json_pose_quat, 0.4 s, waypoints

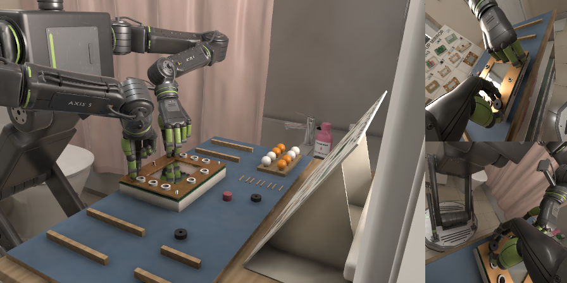R 354 -77 64, -1 0 -100, -61 79 0, 27, tips 15 26 124, 24 68 125, 6 68 125, -10 40 66, -22 39 60. L 351 72 65, 1 0 -100, -81 59 0, 27, tips 15 -26 124, 24 -67 125, 6 -68 125, -10 -40 66, -21 -39 60. Base. Camera 894 -661 423, -46 82 -34, 87 50 3
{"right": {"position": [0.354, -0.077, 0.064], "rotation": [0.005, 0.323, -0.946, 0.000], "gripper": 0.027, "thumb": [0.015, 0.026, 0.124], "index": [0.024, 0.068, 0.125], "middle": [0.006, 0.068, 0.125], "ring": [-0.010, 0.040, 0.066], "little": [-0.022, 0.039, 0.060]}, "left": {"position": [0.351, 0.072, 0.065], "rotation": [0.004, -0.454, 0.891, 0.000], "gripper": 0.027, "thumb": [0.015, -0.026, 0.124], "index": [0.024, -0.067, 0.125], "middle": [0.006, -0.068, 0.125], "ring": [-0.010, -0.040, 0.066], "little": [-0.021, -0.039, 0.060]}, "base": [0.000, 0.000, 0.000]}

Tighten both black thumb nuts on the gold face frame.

{"right": {"position": [0.355, -0.077, 0.064], "rotation": [0.005, 0.318, -0.948, 0.000], "gripper": 0.004, "thumb": [0.015, 0.032, 0.124], "index": [0.024, 0.062, 0.125], "middle": [0.006, 0.061, 0.125]}, "left": {"position": [0.351, 0.071, 0.064], "rotation": [0.003, -0.450, 0.893, 0.001], "gripper": 0.017, "thumb": [0.015, -0.032, 0.124], "index": [0.024, -0.061, 0.125], "middle": [0.006, -0.066, 0.125]}}
